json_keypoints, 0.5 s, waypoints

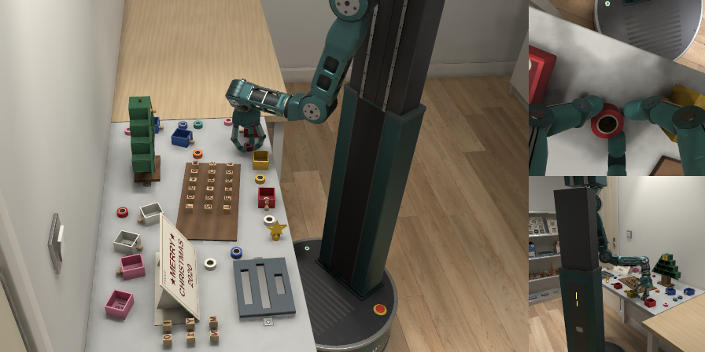R 135 -307 19, -6 20 -98, 69 72 10, 28, tips 0 -24 152, 15 8 149, -23 13 152. Base. Camera 1169 900 1228, -51 -56 -64, -76 65 4
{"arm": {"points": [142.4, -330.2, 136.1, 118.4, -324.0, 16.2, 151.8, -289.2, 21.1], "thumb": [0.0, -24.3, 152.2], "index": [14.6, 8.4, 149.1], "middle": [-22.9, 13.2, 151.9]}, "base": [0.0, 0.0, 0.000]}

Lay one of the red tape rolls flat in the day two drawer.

{"arm": {"points": [142.6, -331.8, 145.1, 122.9, -321.1, 25.8, 147.8, -295.2, 29.5], "thumb": [0.0, -22.3, 151.2], "index": [17.3, 9.8, 150.3], "middle": [-18.9, 11.2, 150.9]}, "base": [0.1, 0.0, 0.000]}
